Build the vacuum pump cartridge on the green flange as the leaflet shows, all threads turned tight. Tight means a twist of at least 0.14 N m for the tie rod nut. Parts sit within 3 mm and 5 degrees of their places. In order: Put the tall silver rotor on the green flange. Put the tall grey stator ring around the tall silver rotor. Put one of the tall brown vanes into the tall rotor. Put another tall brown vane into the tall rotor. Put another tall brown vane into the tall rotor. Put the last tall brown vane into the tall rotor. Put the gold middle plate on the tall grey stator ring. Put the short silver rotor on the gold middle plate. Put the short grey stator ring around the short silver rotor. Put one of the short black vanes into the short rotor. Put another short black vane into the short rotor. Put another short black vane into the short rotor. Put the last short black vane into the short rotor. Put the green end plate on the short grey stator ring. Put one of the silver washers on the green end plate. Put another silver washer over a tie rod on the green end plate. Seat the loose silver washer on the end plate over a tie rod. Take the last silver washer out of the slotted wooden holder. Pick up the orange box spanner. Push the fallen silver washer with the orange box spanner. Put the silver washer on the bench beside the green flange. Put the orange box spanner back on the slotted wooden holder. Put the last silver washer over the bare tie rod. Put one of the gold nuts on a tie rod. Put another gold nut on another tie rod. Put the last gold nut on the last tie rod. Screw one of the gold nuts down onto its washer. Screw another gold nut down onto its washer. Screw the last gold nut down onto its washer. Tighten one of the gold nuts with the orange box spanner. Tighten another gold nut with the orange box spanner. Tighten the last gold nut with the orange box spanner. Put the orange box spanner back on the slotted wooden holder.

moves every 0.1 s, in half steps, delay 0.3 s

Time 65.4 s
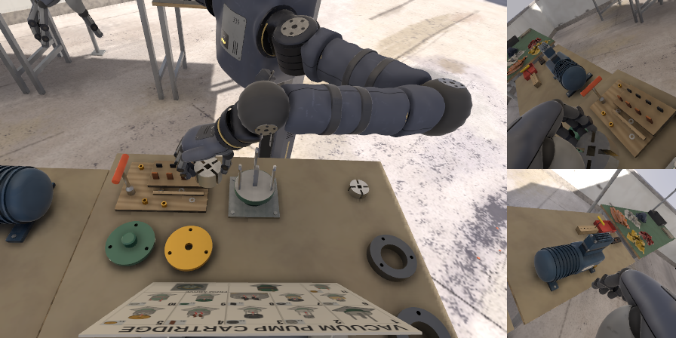C549 R399579419500600500416500446096t515488623i521606624m504606625r487607622l472604602e393554506 L491605349504599511594500467048t515484624i521421626m504420626r488428622l472426609e587566351

L566496554502542499500t502466490
L553510546502540499500r501503500
L540522534502538496500i499520496
L527532523502534496500
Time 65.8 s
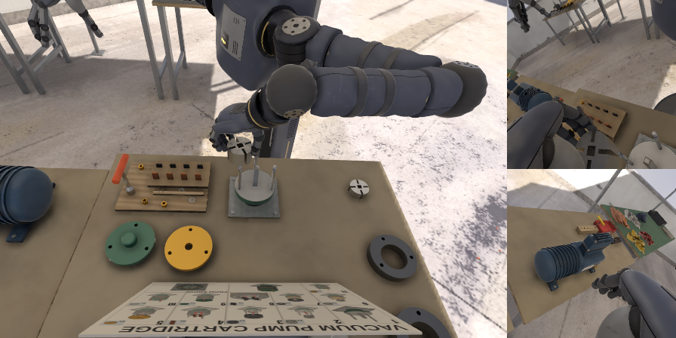C549 R399579419500600500416500446096t515488623i521606624m504606625r487607622l472604602e393553506 L508604363507599508577500436048t515484624i521421626m504420626r487428621l472426609e596563360

L516538513502530499500i498519496r500501500
L510538508500524500500
L506532505500518500500
L502526503500512500500
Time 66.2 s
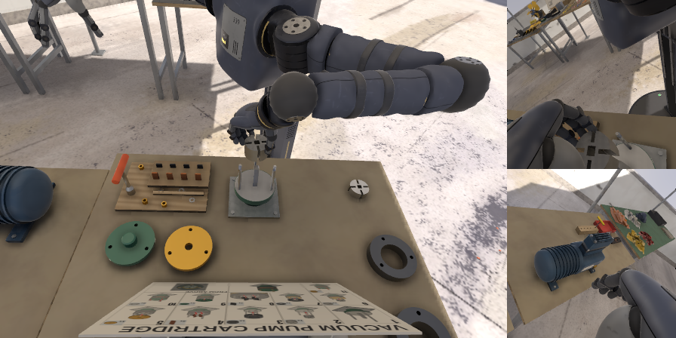C549 R399579419500600500416500446096t515488623i521606624m504606625r487607622l472604602e393553506 L513611368510599507560500420048t515484624i521421626m504420626r488428622l472426609e596563360

L498516501500506500500
hold
L500498500
L501496502
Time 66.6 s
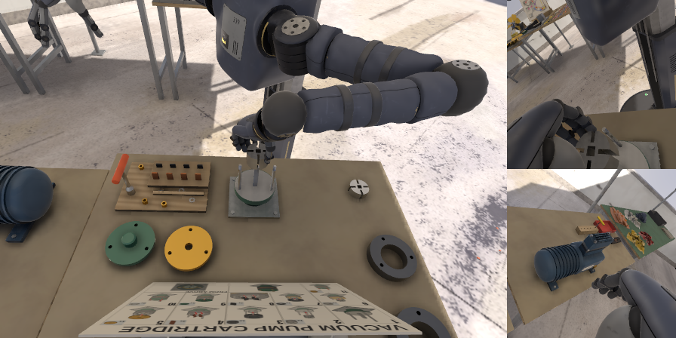C549 R399579419500600500416500446096t515488623i521606624m504606625r487607622l472604602e393553506 L513617368511599506552500414048t515484624i520421626m504420626r487428622l472426609e594563358

hold
hold
hold
hold
hold
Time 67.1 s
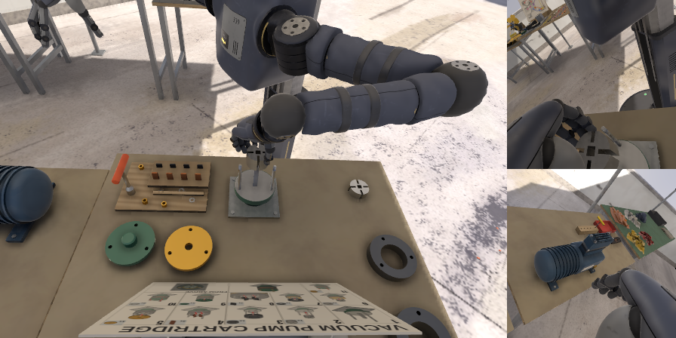C549 R399579419500600500416500446096t515488623i521606624m504606625r487607622l472604602e393553506 L514617368511599506552500414048t515484624i520421626m504420626r487428622l472426609e594563358

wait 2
L502502499499502503500
L502508496498502504500
L501508497
L500506500
L499504503t501466490r501500499
L499502503
L500504500r501502499
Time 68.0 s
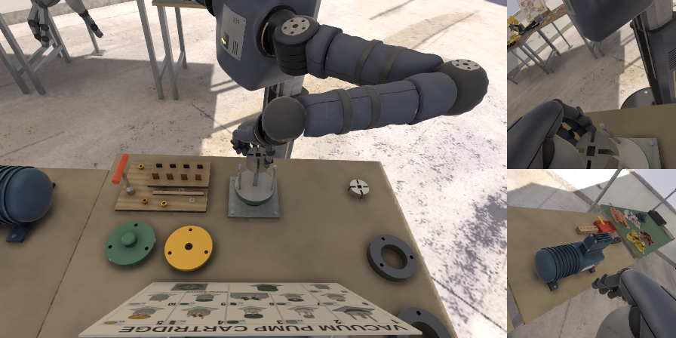C549 R399579419500600500416500446096t515488623i521606624m504606625r487607622l472604602e393553506 L514620368509599505551500414048t515484624i520421626m504420626r487428622l472426609e595563359

L500504500
L500504500
L501504502
L501502502
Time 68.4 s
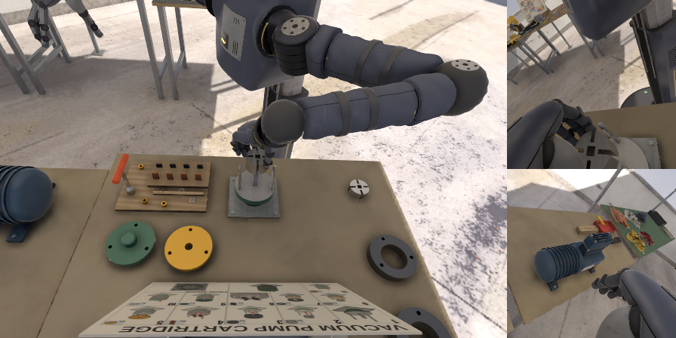C549 R399579419500600500416500446096t515488623i521606624m504606625r487607622l472604602e393553506 L514621368509599505551500414048t515484624i520421626m503420626r488428621l472426609e594563358

hold
hold
L498512501
L498526501
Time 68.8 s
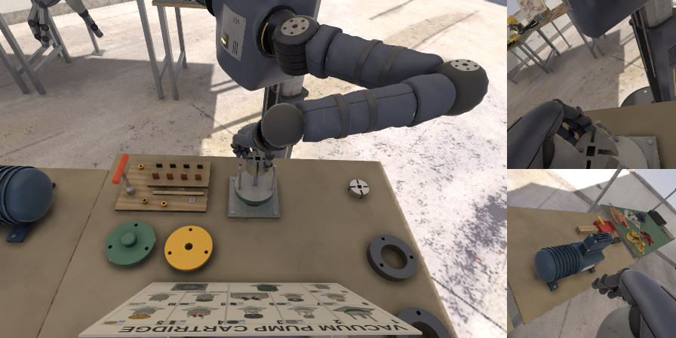C549 R399579419500600500416500446096t515488623i521606624m504606625r487607622l472604602e393553506 L514622368509599505551500414048t515484624i520421626m503420626r488428621l472426609e594563358

L500532500e497510495
L500534500e499508496
L498534501
L501532502
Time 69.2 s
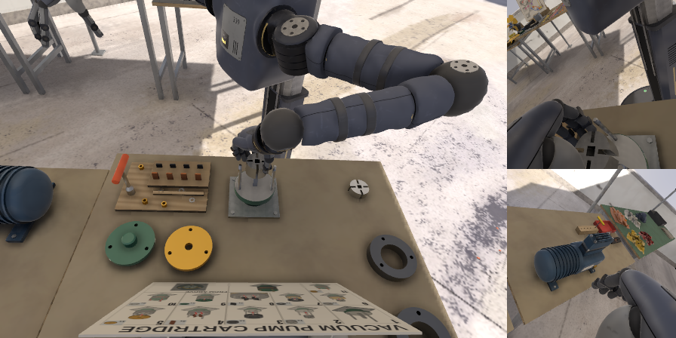C549 R399579419500600500416500446096t515488623i521606624m504606625r487607622l472604602e393554506 L514627368509599505551500414048t515484624i520421626m503420626r488428621l472426609e594563357

L500528500
L498526501
L501520502
L500512500
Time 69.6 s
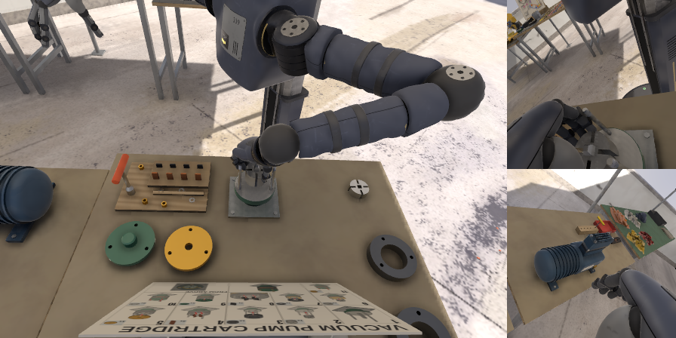C549 R399579419500600500416500446096t515488623i521606624m504606625r487607622l472604602e393554506 L514635368509599505551500414048t515484624i520421626m503420626r488428621l472426609e592564356

L498504501
hold
hold
L500498500t500482497i500510499m501507499r500501500
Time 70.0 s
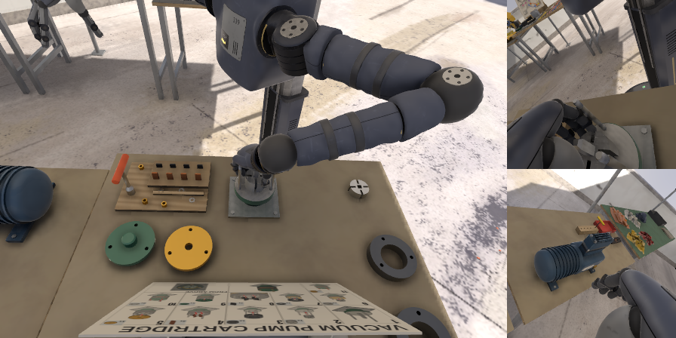C549 R399579419500600500416500446096t515488623i521606624m504606625r487607622l472604602e393554506 L514639368509599505551500414048t515484624i520421625m503420625r488428621l472426609e591564354

Lt501500500i500500501m500501500r500501500
Lt500501500i500498500m500499500r500498500l500498500
L501496502t500502500i500497500m500497500r500497500l500497500
Lt500503500i500497500m500496500r500495500l500495500
L500494500t500509500i500493500m500493500r500489500l500489500
L500486500t500509500i500493500m500493500r500487500l501489500
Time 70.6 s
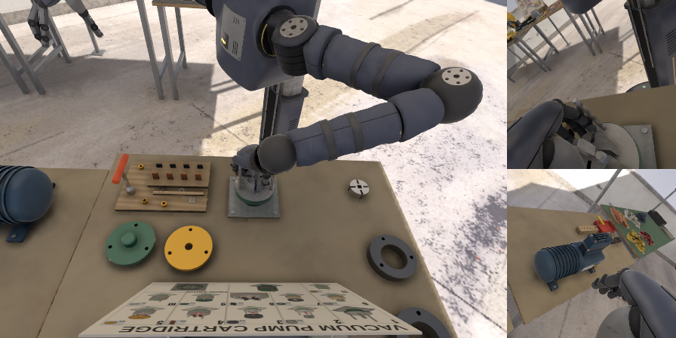C549 R399579419500600500416500446096t515488623i521606624m504606625r487607622l472604602e393554506 L514639368509599505551500414053t515487624i521419626m503418626r488426621l472424609e591564355

L500476500t500505500i500496500m500497500
L501464502
L501452502l500498499
L500440500t500499500
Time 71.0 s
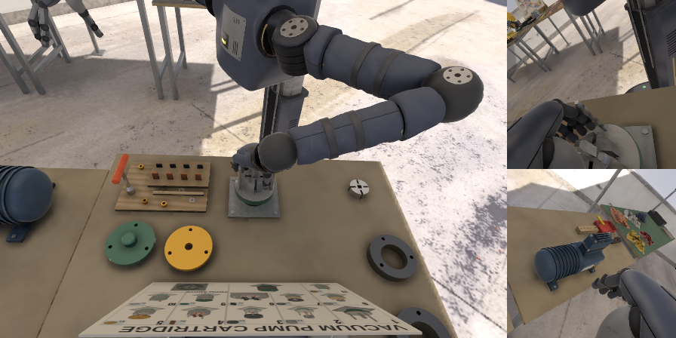C549 R399579419500600500416500446096t515488623i521606624m504606625r487607622l472604602e393554506 L514636368509599505551500414069t515495625i521412626m503411626r487413621l473412609e592564356

L500436500
L500442500i500500499
L500454500
L500474500500500500500
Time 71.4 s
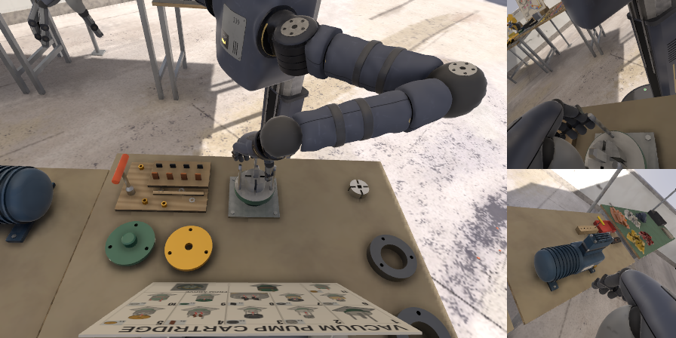C549 R399579419500600500416500446096t515488623i521606624m504606625r487607622l472604602e393554506 L514625368509599505551500414068t515495625i521412626m503411626r487412621l473411609e594563358

hold
hold
hold
hold
